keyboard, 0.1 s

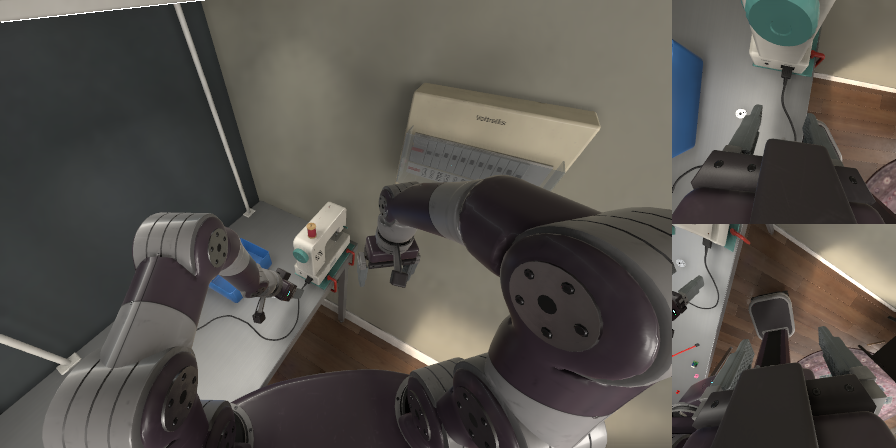R 110 497 308, 0 100 0, 99 0 13, 94. L -143 710 396, 24 88 40, 86 0 -51, 60. Base. Camera 825, 0 72 69, 100 0 0

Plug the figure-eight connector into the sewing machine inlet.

esc
